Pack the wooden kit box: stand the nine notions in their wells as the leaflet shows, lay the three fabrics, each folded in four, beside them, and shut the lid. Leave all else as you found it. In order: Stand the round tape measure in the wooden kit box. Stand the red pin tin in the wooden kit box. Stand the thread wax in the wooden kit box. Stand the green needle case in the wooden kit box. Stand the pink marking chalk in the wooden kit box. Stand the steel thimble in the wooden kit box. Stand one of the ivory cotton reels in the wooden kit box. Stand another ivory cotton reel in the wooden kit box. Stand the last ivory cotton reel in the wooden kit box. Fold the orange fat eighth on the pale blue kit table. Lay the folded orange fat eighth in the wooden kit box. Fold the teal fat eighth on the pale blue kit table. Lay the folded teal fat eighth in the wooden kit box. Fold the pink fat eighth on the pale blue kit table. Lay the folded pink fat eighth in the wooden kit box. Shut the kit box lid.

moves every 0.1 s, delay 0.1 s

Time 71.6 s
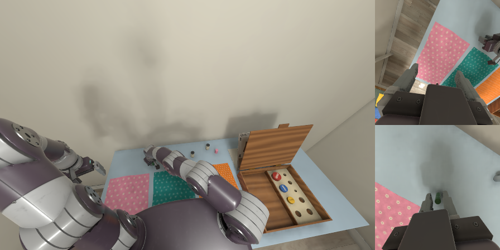C546 R431722363482597516567500574028e486630315 L388651306500600500589500546094e423542275

R501499499
R501499499500500500495
hold
R501499499500500500495
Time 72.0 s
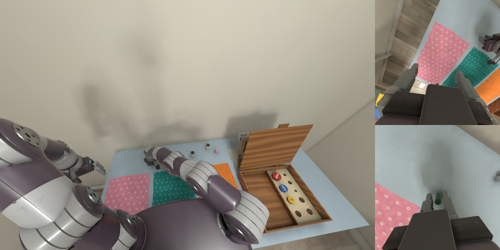C546 R431722363482597516567500574021e486630315 L388651306500600500589500546094e423542275

R501499499500500500495
R501499499500500500495
R501499499500500500495
R502499499500500500495
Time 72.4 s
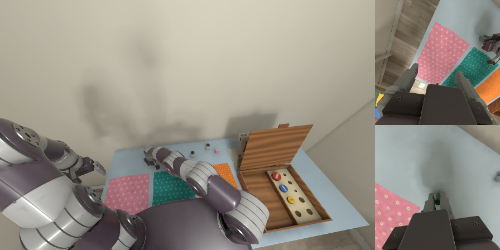C546 R431722363482597516567500574013e486631315 L388651306500600500589500546094e423542275

R502499499500500500496
hold
R501499499500500500496
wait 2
R502487498
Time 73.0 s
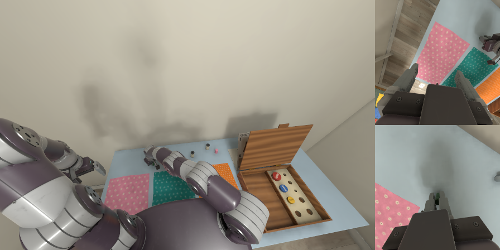C546 R431722363482597516567500574013e486631315 L388651306500600500589500546094e423542275

R504474496
R509459494
R516454490
R528459484497504498500
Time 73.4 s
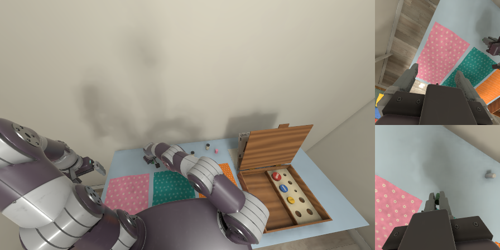C546 R434709361481597517567500574013e487612314 L388651306500600500589500546094e423542275

R540470478494507495500
R549481475492509493500
R553489474492510493500
R554493474493510493500
